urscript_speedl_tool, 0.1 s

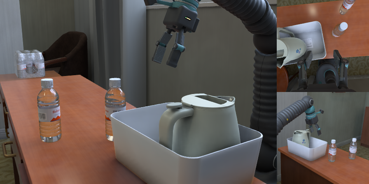R 65 109 771, -34 93 -16, -41 1 91, 64. Camera 335, 0 24 97, 100 0 0

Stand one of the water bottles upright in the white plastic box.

speedl(in_tool([0.117, 0.163, 0.072, 0.05, 0.30, 0.04]), a=5)
rq_move(85)
